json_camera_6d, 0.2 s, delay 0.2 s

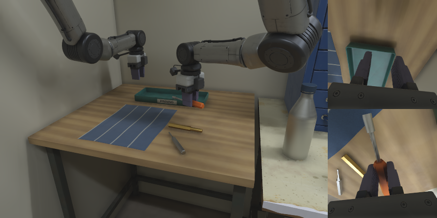R 95 -27 835, 3 92 38, 72 -28 63, 20. L -123 -160 1109, 3 92 38, 36 -37 86, 40. Base. Camera 372, -3 -92 -38
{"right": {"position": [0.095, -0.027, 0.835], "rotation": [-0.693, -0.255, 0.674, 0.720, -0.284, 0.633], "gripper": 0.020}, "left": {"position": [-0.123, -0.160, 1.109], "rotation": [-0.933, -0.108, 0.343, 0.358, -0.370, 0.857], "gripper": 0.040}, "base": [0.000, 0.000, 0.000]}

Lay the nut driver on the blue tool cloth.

{"right": {"position": [-0.002, -0.030, 0.849], "rotation": [-0.851, -0.175, 0.496, 0.525, -0.341, 0.780], "gripper": 0.000}, "left": {"position": [-0.123, -0.161, 1.109], "rotation": [-0.933, -0.108, 0.343, 0.358, -0.371, 0.857], "gripper": 0.040}, "base": [0.000, 0.000, 0.000]}
